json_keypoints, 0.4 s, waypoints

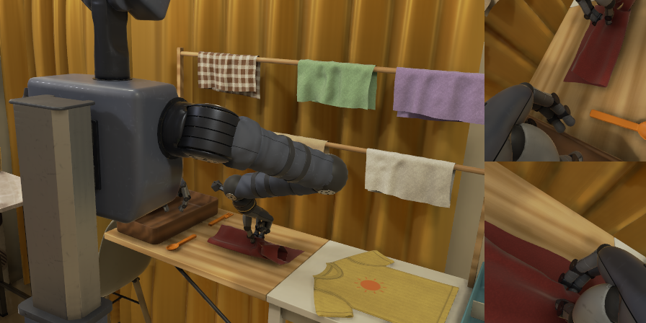R 504 -131 42, -2 1 -100, 95 -31 -2, 0, tips 14 43 122, 23 58 124, 6 57 124, -10 43 56, -22 42 51. L 468 140 103, 0 0 -100, -69 72 0, 30, tips 15 -24 124, 24 -69 125, 7 -69 125, -10 -41 66, -22 -39 60. Base. Camera -715 -689 680, 86 43 -28, 46 -89 4
{"right": {"points": [506.3, -132.0, 161.7, 494.7, -127.4, 41.9, 513.7, -133.6, 41.5], "thumb": [14.1, 43.1, 121.6], "index": [22.6, 58.0, 124.1], "middle": [5.9, 57.2, 124.2], "ring": [-10.4, 42.8, 55.7], "little": [-22.0, 42.0, 50.7]}, "left": {"points": [467.7, 140.5, 222.7, 450.4, 158.5, 102.7, 484.8, 122.3, 102.7], "thumb": [14.9, -24.2, 124.4], "index": [24.0, -69.1, 125.3], "middle": [6.6, -69.2, 125.1], "ring": [-10.2, -40.6, 65.7], "little": [-21.7, -39.0, 59.7]}, "base": [0.0, 0.0, 0.000]}

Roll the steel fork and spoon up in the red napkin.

{"right": {"points": [497.4, -131.3, 178.9, 480.2, -126.8, 59.8, 499.6, -131.4, 58.5], "thumb": [16.7, 55.5, 116.5], "index": [21.6, 50.7, 121.5], "middle": [5.9, 49.9, 121.0], "ring": [-10.6, 43.1, 55.5], "little": [-21.6, 42.0, 50.6]}, "left": {"points": [467.9, 140.2, 222.8, 451.0, 158.0, 102.8, 484.9, 122.3, 102.8], "thumb": [15.0, -24.1, 124.4], "index": [24.0, -69.2, 125.3], "middle": [6.6, -69.2, 125.0], "ring": [-10.3, -40.6, 65.9], "little": [-21.0, -39.1, 59.0]}, "base": [0.0, 0.0, -0.001]}
